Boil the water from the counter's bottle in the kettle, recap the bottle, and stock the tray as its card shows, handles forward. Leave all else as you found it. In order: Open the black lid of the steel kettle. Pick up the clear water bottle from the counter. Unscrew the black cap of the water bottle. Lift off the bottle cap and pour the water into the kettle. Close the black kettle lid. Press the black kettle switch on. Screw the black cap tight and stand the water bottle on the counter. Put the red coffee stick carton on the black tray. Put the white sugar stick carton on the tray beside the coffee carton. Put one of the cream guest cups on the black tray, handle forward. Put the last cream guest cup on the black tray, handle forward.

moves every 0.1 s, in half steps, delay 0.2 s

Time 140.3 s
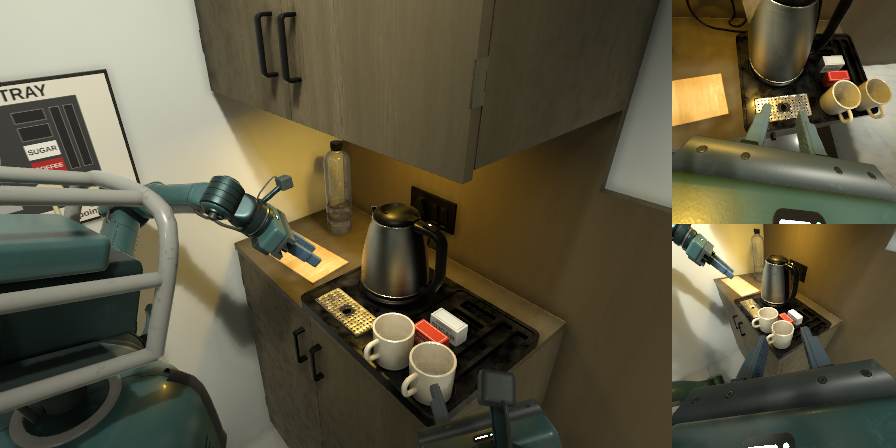C529 R531596332506532595595468505046e508610215 L484613424567571521529500404035e384594448

hold
hold
hold
hold
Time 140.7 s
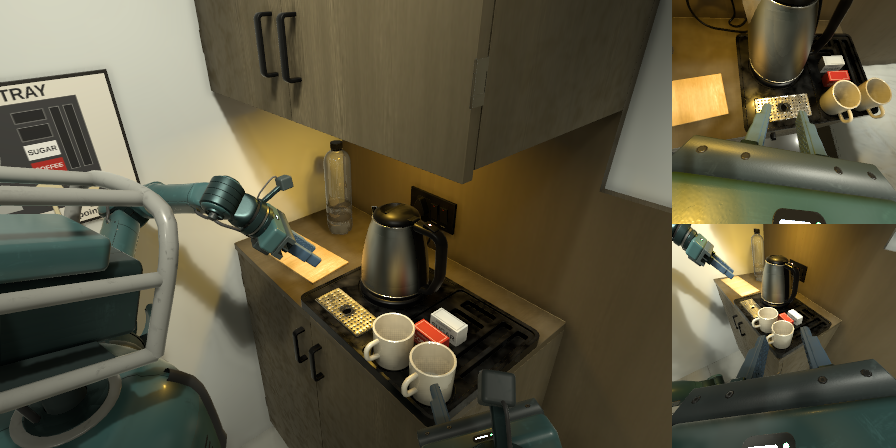C529 R531596332506532595595468505046e508610215 L484613424567571521529500404035e384594448

hold
hold
hold
hold
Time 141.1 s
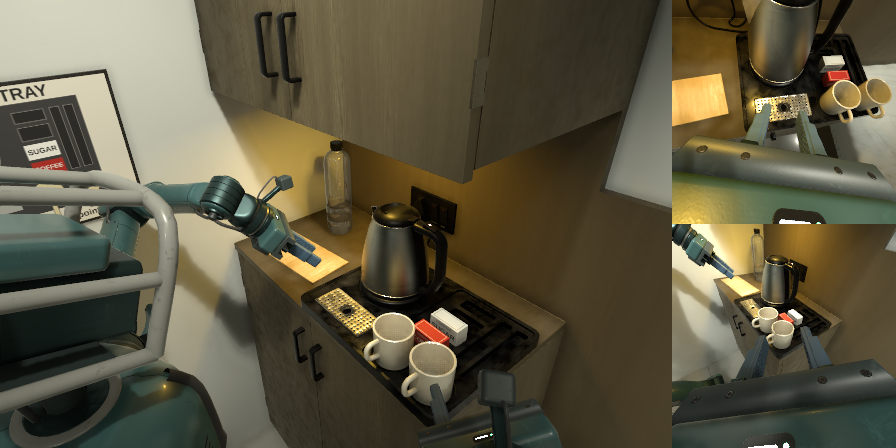C529 R531596332506532595595468505046e508610215 L484613424567571521529500404035e384594448

hold
hold
hold
hold
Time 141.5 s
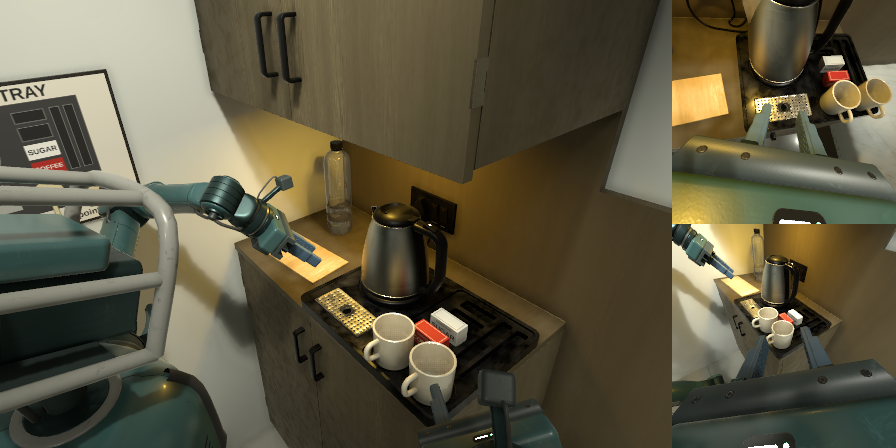C529 R531596332506532595595468505046e508610215 L484613424567571521529500404035e384594448

hold
hold
hold
hold
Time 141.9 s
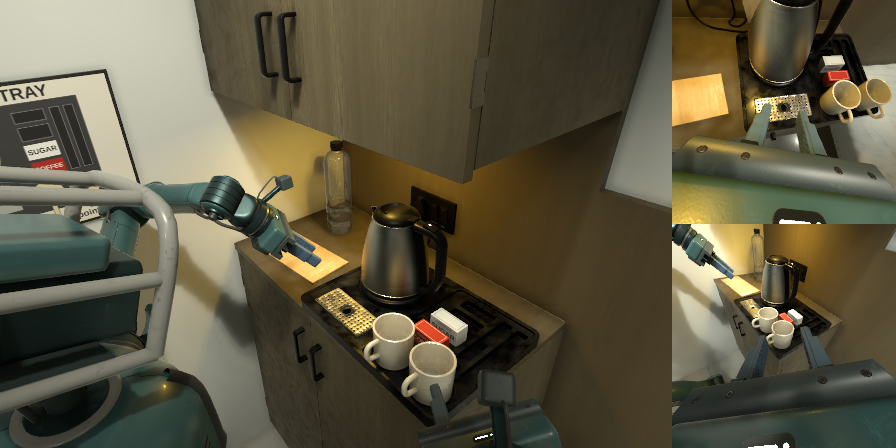C529 R531596332506532595595468505046e508610215 L484613424567571521529500404035e384594448

hold
hold
hold
hold
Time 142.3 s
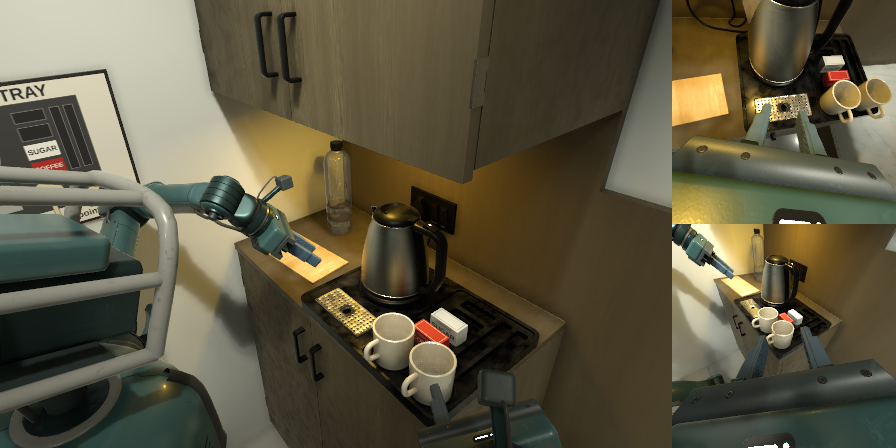C529 R531596332506532595595468505046e508610215 L484613424567571521529500404035e384594448

hold
hold
hold
hold
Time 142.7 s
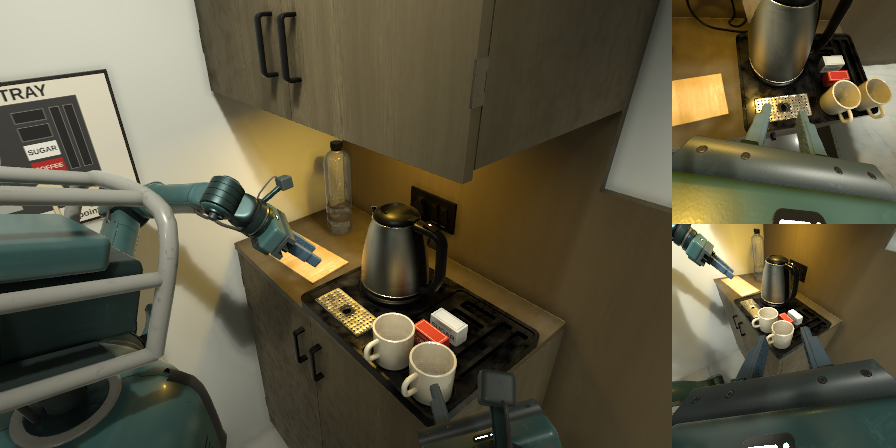C529 R531596332506532595595468505046e508610215 L484613424567571521529500404035e384594448

hold
hold
hold
hold
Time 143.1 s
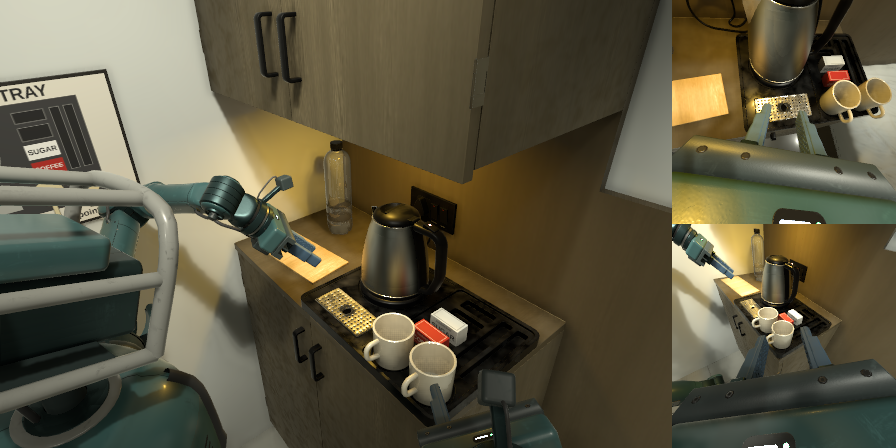C529 R531596332506532595595468505046e508610215 L484613424567571521529500404035e384594448

hold
hold
hold
hold
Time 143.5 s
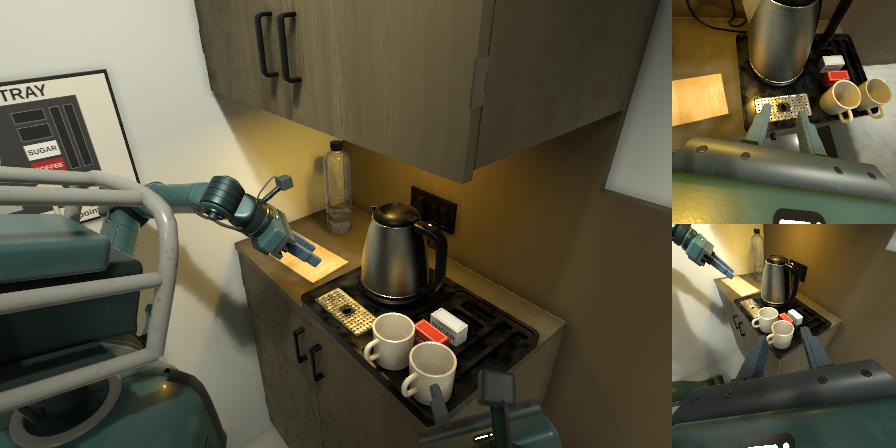C529 R531596332506532595595468505046e508610215 L484613424567571521529500404035e384594448

hold
hold
hold
hold
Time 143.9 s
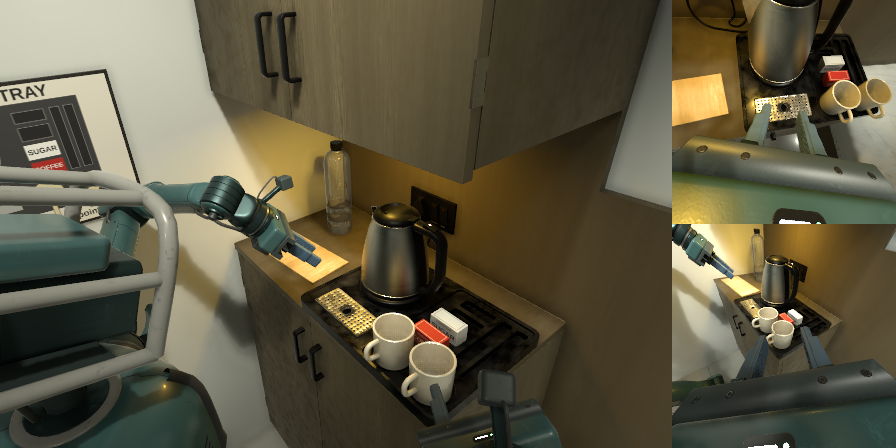C529 R531596332506532595595468505046e508610215 L484613424567571521529500404035e384594448

hold
hold
hold
hold
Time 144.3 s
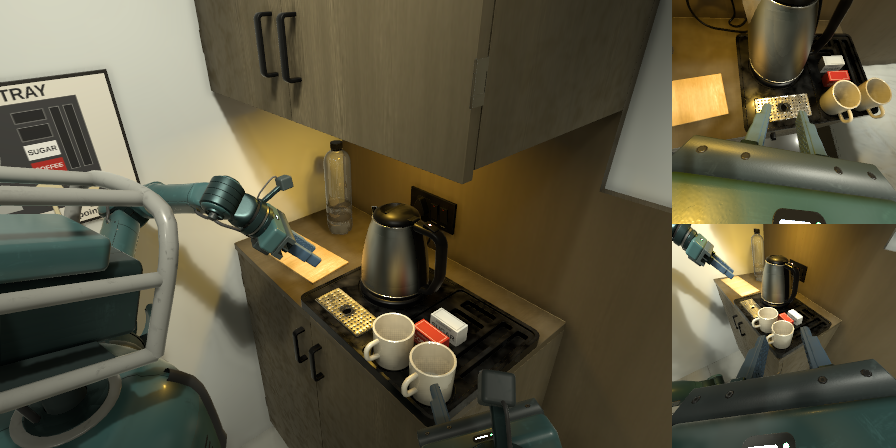C529 R531596332506532595595468505046e508610215 L484613424567571521529500404035e384594448

hold
hold
hold
hold
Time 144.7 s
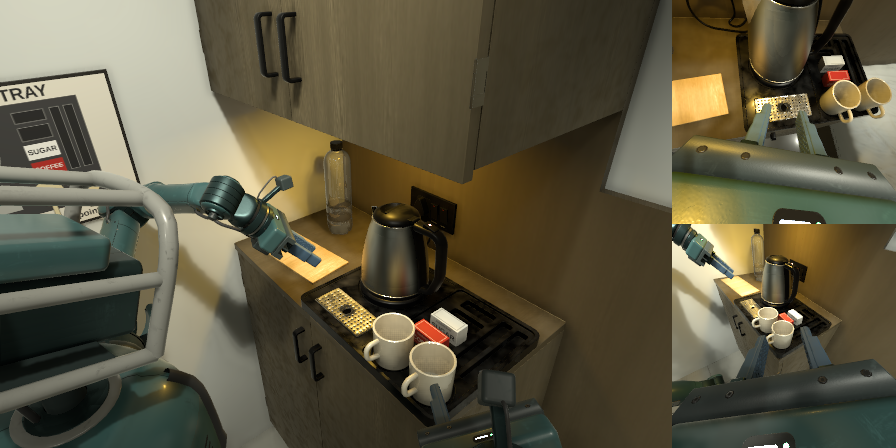C529 R531596332506532595595468505046e508610215 L484613424567571521529500404035e384594448

hold
hold
hold
hold
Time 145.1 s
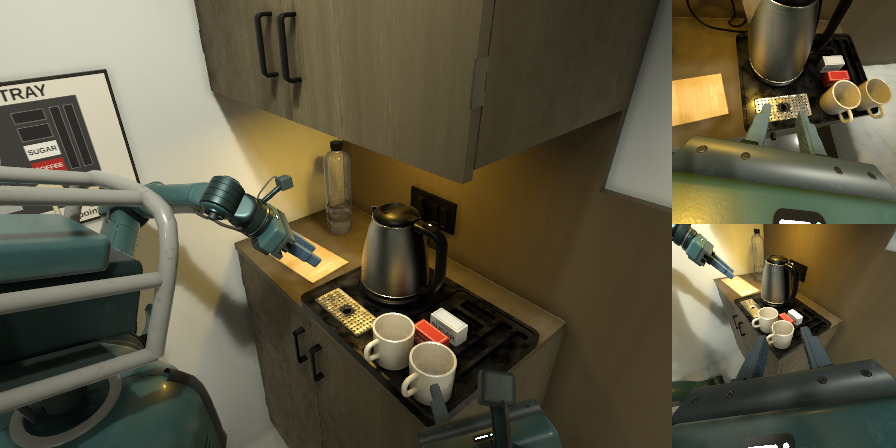C529 R531596332506532595595468505046e508610215 L484613424567571521529500404035e384594448

hold
hold
hold
hold
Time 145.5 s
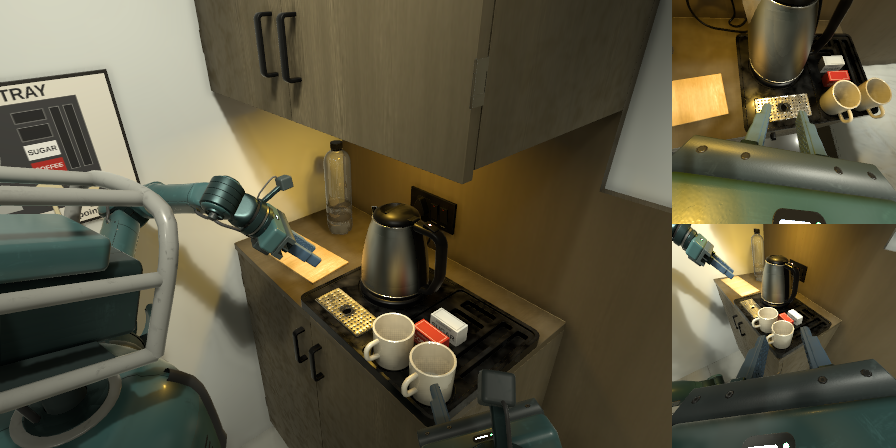C529 R531596332506532595595468505046e508610215 L484613424567571521529500404035e384594448

hold
hold
hold
hold
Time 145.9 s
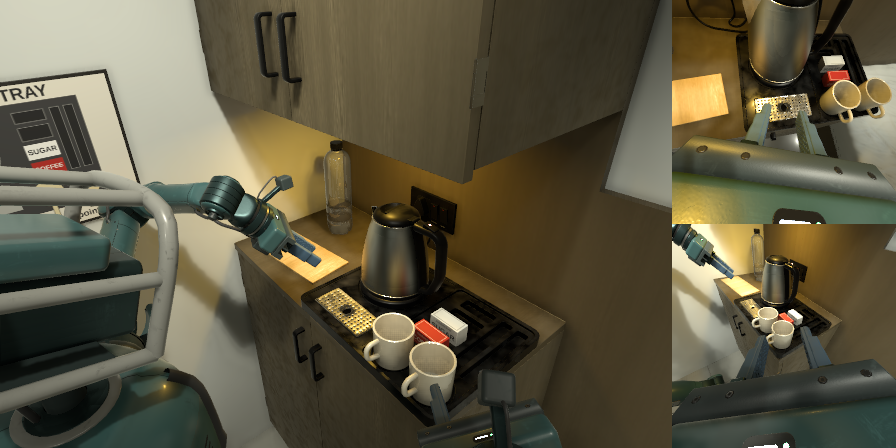C529 R531596332506532595595468505046e508610215 L484613424567571521529500404035e384594448

hold
hold
hold
hold
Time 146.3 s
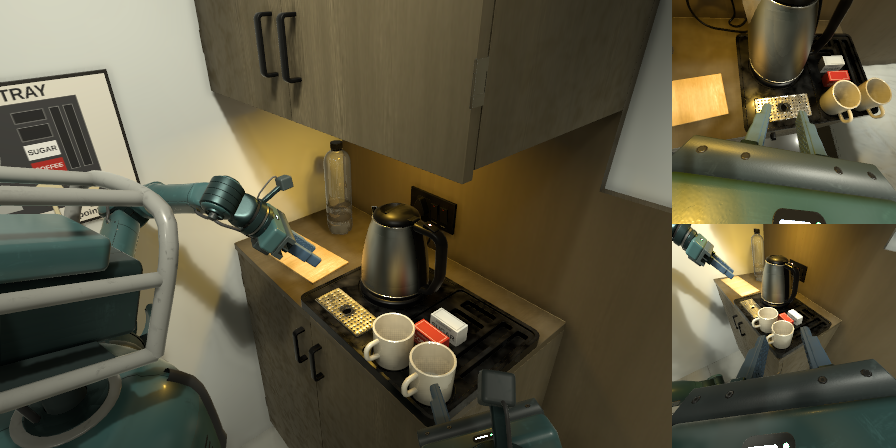C529 R531596332506532595595468505046e508610215 L484613424567571521529500404035e384594448

hold
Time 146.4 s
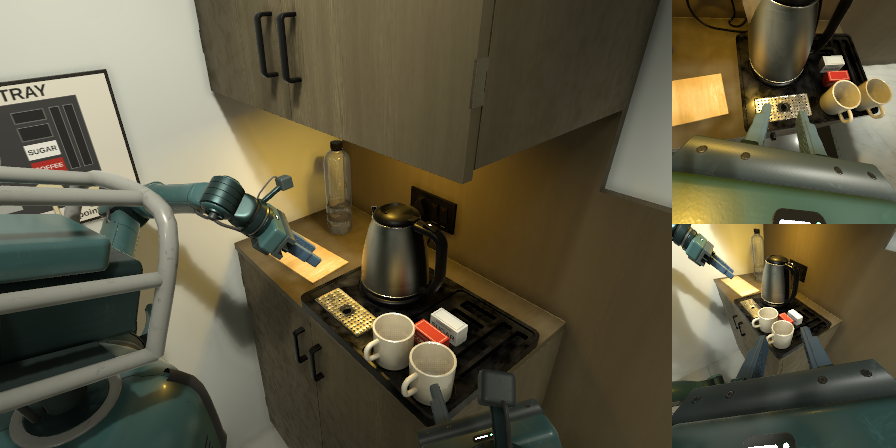C529 R531596332506532595595468505046e508610215 L484613424567571521529500404035e384594448

hold
hold
hold
hold
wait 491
done
